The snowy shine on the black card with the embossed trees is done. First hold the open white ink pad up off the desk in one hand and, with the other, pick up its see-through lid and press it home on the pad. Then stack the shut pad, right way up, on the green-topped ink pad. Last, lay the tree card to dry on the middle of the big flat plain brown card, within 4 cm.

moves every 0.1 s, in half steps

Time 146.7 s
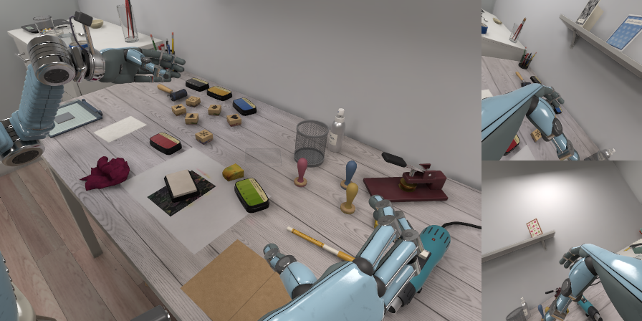C536 R521570310499532595592463514108t516523626i525655627m507655627r489656622l472656603e427593225 L457564430595530488494480402108t516477626i525345627m507345627r489344622l472344603e362599409

hold
hold
Lr500512503l500503502
Lr499548501l502530515
Li501500500r500578477l507571508
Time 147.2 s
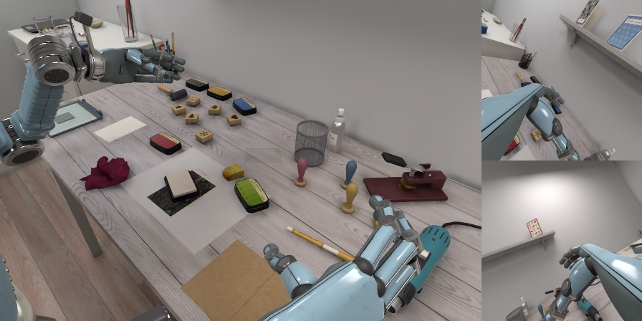C536 R521570310499532595592463514108t516523626i525655627m507655627r489656622l472656603e427593225 L457564430595530488494480402108t516477626i525345627m507345627r488380625l473366615e362599409

Lr502572450l509585471
Lr502539454l504555448
Ll501519460
Lr501501496l500502481
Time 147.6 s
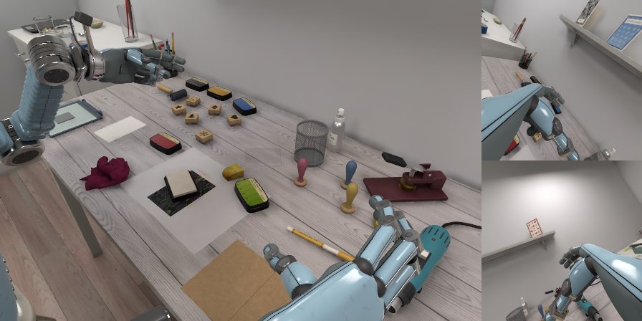C536 R521570310499532595592463514108t516523626i525655627m507655627r489656622l472656603e427593225 L457564430595530488494480402108t516477627i526345627m507345627r490437575l479439569e362599409

Lt500501499r500501497
Lt500500499l501500496
Rr500498501 Ll501500498
Rr499479504l501490507 Lt500501500
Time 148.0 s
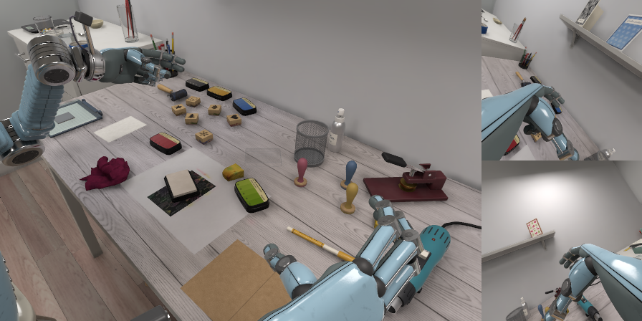C536 R521570310499532595592463514108t516523626i525655627m507655627r489654623l472655603e427593225 L457564430595530488494480402108t516475626i526345627m507345627r490437572l479439563e362599409

Rr500433491l504453517
Ri501500500r501420466l508418496
Rr501441449l507424459
Rr501477464l504459446
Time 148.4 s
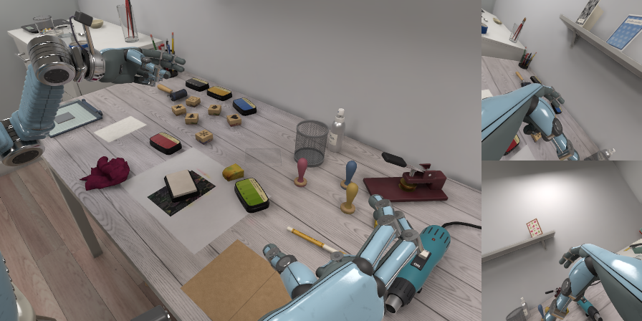C536 R521570310499532595592463514108t516522626i526655627m507655627r489567582l479564586e427593225 L457564430595530488494480402108t516477626i526345627m507345627r490437572l479439563e362599409

Rr501493483l501490469
hold
Rr501499498l501500497
Rr501499498
Rl501500497 Lt500496500i500505500m500505500
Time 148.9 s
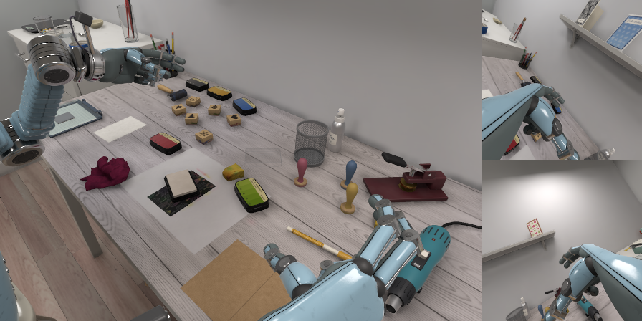C536 R521570310499532595592463514108t516523626i526655627m507655627r491564573l479560566e427593225 L457564430595530488494480402108t516477626i526345627m507345627r490437572l479439563e362599409

R501498504505498506500l501500498 L500508494505506497500t500491502i500512500m500512500
R503498511511496514500l501500498 L502520488510512495500t500490501i500511500m500511500
R508498523517494526500 L502538480519518491500t500491500i500505500m500505500
R511498533523490536500 L502552471528526490500t500497500r500500499
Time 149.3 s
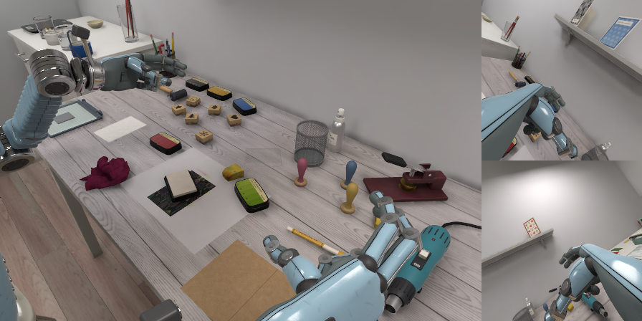C536 R522569313493524597595472514108t516523626i526655627m507655627r491563572l480560564e430590223 L458569427595527482485488402093t516466627i526357627m507356627r490437572l479439563e354604404

R509498538527488542500 L503558463536530492500t500495501i500502501m500503501r500500497l501500497
R511496541531486545500 L504560459540530499500t500498499i500501500m500501500r500499499l501500500e415512462
R512496543530484545500 L502558459541526508500t500496501i500505501m500505500r500500498l501500498e434492484
R513498546530484545500 L503552461540524518500t500502499i500500499m500500499r500500501l501500501e451478504
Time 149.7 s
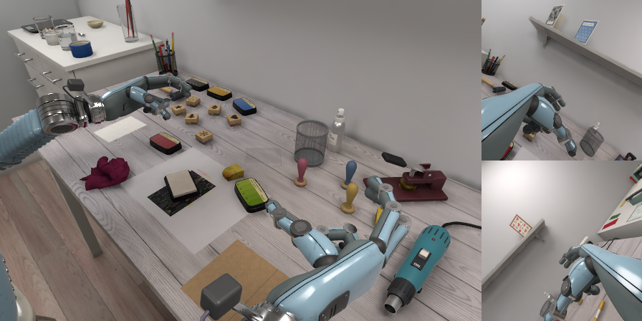C536 R524567322478498598598500522108t516523626i526655627m507655627r491563572l480560563e442590223 L458582418589534471464516408088t516464629i526359628m506359627r491437571l479439562e336607397

R513498546529484544500 L502544465538522526500t500501499i500501500m500501500e468464524
R513496548529480544500 L503536468537520530500t500500498i500498499m500498500e480452540
R512496550529478542500 L505532470536520534500t500499499i500499500
R513496554527478542500 L504528472533520537500
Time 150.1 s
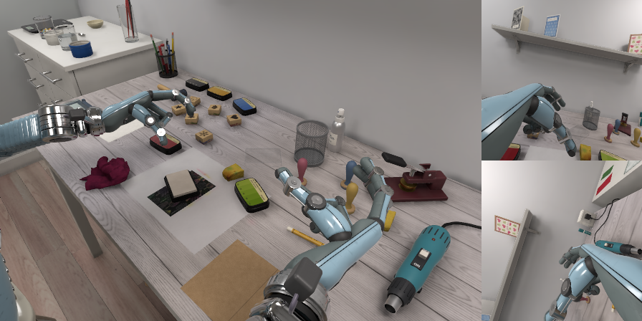C536 R526565333470467589589525539108t516523626i526655627m507655627r491563572l480560563e453594228 L458592411574561472446531422089t516464627i526358627m506358627r491437572l480439562e332598404

R514496557525474541500 L504526474530520538500
R514496557525472541500 L504524474528520540500
R516494559524470538500 L506524475527520542500
R517492563520466537500 L506522475527518543500
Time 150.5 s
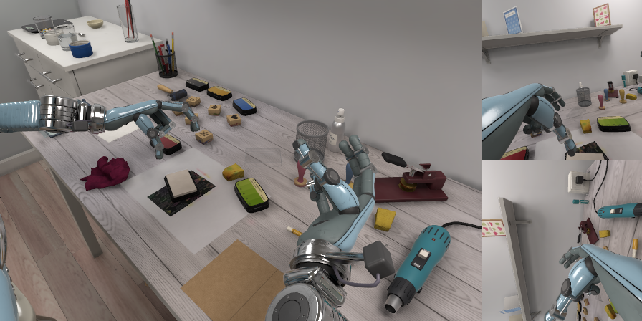C536 R529563345466441573567540563108t516523626i526655627m507655627r491563572l480560563e466601240 L458599405549585480426527438090t516464627i526358628m506358627r491437572l480439562e337584415

R520492566516462536500 L506522475525518543500e556440544
R521492569515460534500 L506524475523520542500e562442537
R522490571510458530500 L505522476523520542500
R524488574506456529500 L505520476520518539500
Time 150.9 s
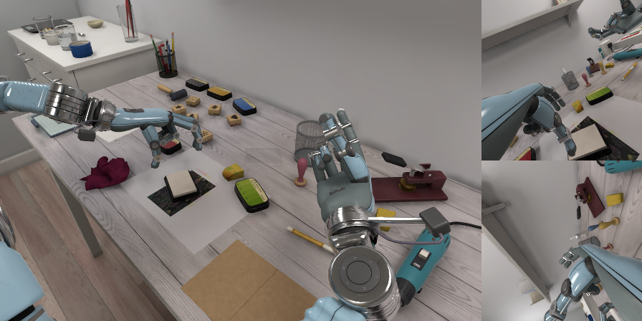C536 R534560359464424554532544584108t516523626i526655627m507655627r491563572l480560563e481603258 L458605400517598493412511453090t516464627i526358628m506358627r491437572l480439562e350573423

R524486574502456528500 L505516483514514529500
R522486571499458525500 L503510489509510519500
R519488556497468516500 L500504494505506510500
R514492536497478510500
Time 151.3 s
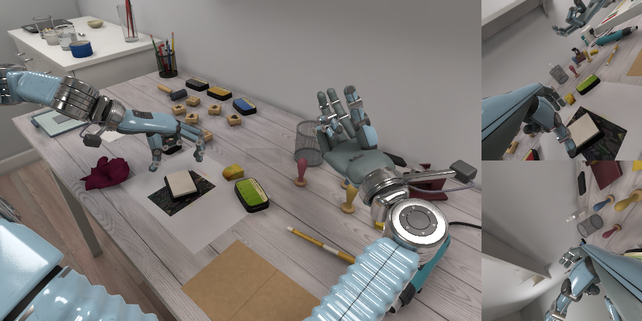C536 R539557374463417542497546589108t516523626i526655627m507655627r491563572l480560563e496596277 L458607398500600500408500461090t516464627i526358628m506358627r491437572l480439562e359569425

R506494516496490505500
R500498506498498501500
hold
L500500500
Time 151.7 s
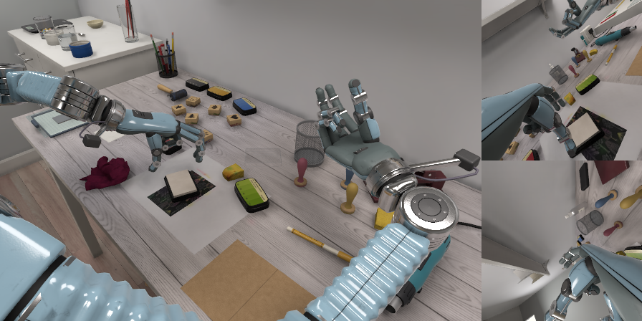C536 R540556376463417541491547588108t516523626i526655627m507655627r491563572l480560563e499594281 L458607398500600500408500461090t516464627i526358628m506358627r491437572l480439562e359569425

L500502500
L501512498t500498500i500502500m500502500r500500498l501500499
R501498498 L501524496t500500499i499500500m501500500r500499500l501500500
L504542493t500499500i500501500
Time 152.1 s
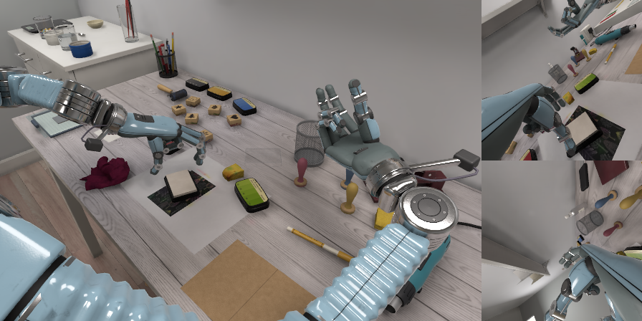C536 R540557376463417541491547588108t516523626i526655627m507655627r491563572l480560563e498594280 L458610398500600500408500461087t516463627i526359627m507359627r491437571l480439562e359571424

L505556491t500501500
L504554493
L501546496m499500500e496522493
R498500499 L499532498e497512495
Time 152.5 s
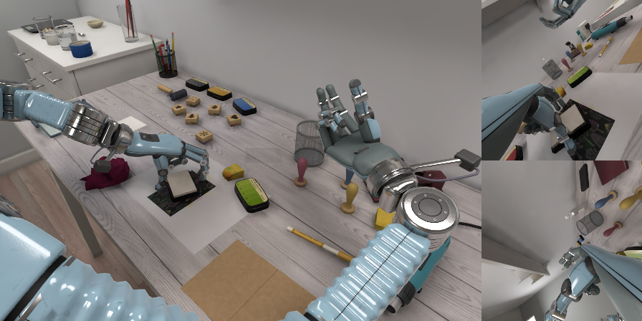C536 R540556376463417541492547588108t516523626i526655627m507655627r491563572l480560563e499594280 L459622396500600500408500461088t516463627i526359627m507358627r491437572l480439562e359578422

L500518500e497508497
L498508499e499504498
Li500499500e498502499
hold
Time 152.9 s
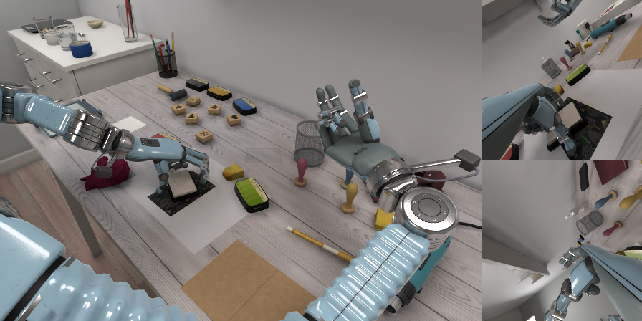C536 R540557376463417541492547588108t516523626i526655627m507655627r491563572l480560563e498594280 L459623396501600500408501461088t516464627i526359627m506359627r491437572l480439562e358579421

Lm501500500
Li500499500
L498502499
L498500499t500495500i500504500m500505500
L500498500i500505500
Lt500495500i500505500m500505500
Lt500495500i500505500m500505500
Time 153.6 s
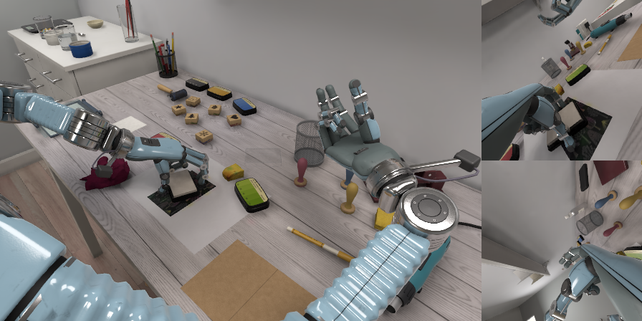C536 R540557376463417541492547588108t516523626i526655627m507655627r491563572l480560563e499594280 L459623396500600500408500461078t516458627i526364627m507363627r491437572l480439562e359579421

Lt500495500i500505500m500505500
Lt500495500i500505500m500505500
Lt500495500i500505500m500505500
L498500499t500495500i500505500m500505500
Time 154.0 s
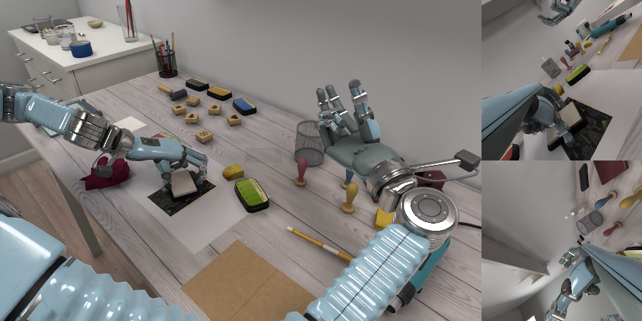C536 R540557376463417541492547588108t516523626i526655627m507655627r491563572l480560563e498594280 L459623396500600500408500461064t517451628i526370627m507370627r491437572l480439562e359579421

Lt500499500i500501500m500501500
Lt500497500i500503500m500502500r500500498l500500499
Lt500496500m500503500r500501496l500500497
Ll501500496
Lr500500496
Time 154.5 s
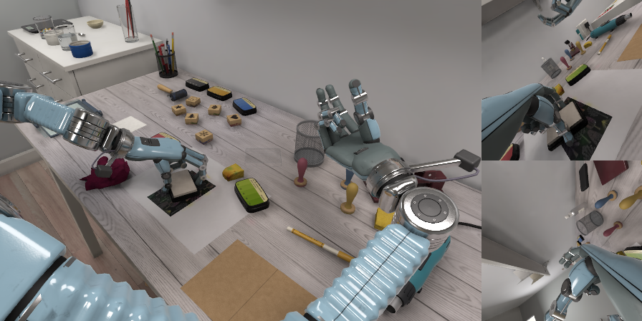C536 R540557376463417541492547588108t516523626i526655627m507655627r491563572l480560563e499594280 L459623396500600500408500461064t517450628i526370627m507370627r491438568l480439559e358579421

Lr499500496l501500497
hold
L500500500
L500492500r500499498l500500499
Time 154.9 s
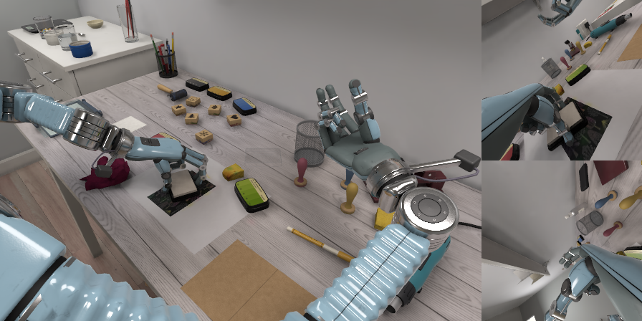C536 R540557376463417541492547588108t516523626i526655627m507655627r491563572l480560563e498594280 L459623396500600500408500461064t517450628i526370627m507370627r491438565l479439557e358579421

L500478500
L502458499
L508442500498500499500t500496500i500504500m500503500r499499499l501500499
L525434501495500494500r499499499
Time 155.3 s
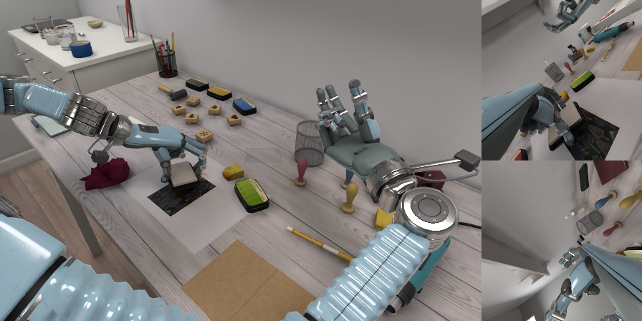C536 R540557376463417541492547588108t516523626i526655627m507655627r491563572l480560563e498594280 L461613396501600499408501461062t517449628i526371627m507371627r491437563l479439556e360575423

L540428499493500489500
L554426500491498487500
L565424501491498483500e545478503
L571426500489498482500e546480501
